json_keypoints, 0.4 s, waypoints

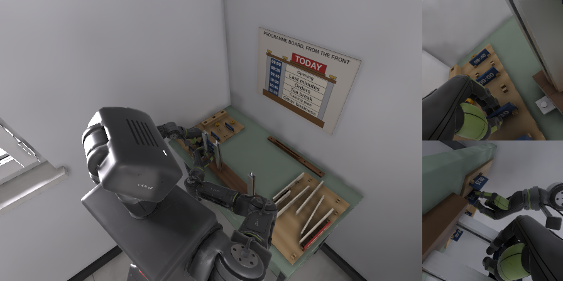R 432 213 118, 97 -13 -19, 14 99 0, 0, tips 15 37 124, 16 56 126, 6 44 74, -10 40 66, -22 39 60. L 489 357 32, 9 -2 -100, -97 23 -9, 2, tips 15 -38 124, 23 -54 125, 6 -54 125, -10 -40 62, -21 -39 56. Base. Camera -25 -291 939, 46 50 -73, 63 -76 -12
{"right": {"points": [315.7, 229.0, 141.7, 430.9, 203.0, 118.5, 433.7, 222.8, 118.5], "thumb": [15.2, 37.0, 123.7], "index": [16.3, 56.2, 125.9], "middle": [6.3, 43.6, 74.5], "ring": [-9.7, 40.2, 66.3], "little": [-21.5, 39.2, 59.9]}, "left": {"points": [478.8, 359.6, 151.9, 478.6, 359.9, 31.4, 499.7, 354.9, 33.4], "thumb": [15.0, -37.5, 123.8], "index": [23.2, -54.3, 125.4], "middle": [6.2, -54.1, 125.5], "ring": [-9.6, -40.2, 62.4], "little": [-21.0, -39.5, 56.1]}, "base": [0.0, 0.0, 0.000]}

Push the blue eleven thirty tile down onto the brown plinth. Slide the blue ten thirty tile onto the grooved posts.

{"right": {"points": [315.6, 229.1, 141.4, 431.0, 202.7, 119.0, 433.8, 223.1, 119.0], "thumb": [15.2, 37.5, 124.6], "index": [16.2, 56.5, 125.8], "middle": [5.9, 43.3, 74.8], "ring": [-9.7, 39.5, 66.3], "little": [-21.3, 38.8, 60.0]}, "left": {"points": [479.4, 360.2, 152.2, 480.1, 360.3, 31.8, 499.5, 355.7, 33.6], "thumb": [15.9, -47.5, 120.4], "index": [22.3, -49.1, 123.6], "middle": [5.5, -47.5, 122.5], "ring": [-9.6, -40.2, 58.4], "little": [-20.8, -40.2, 53.1]}}
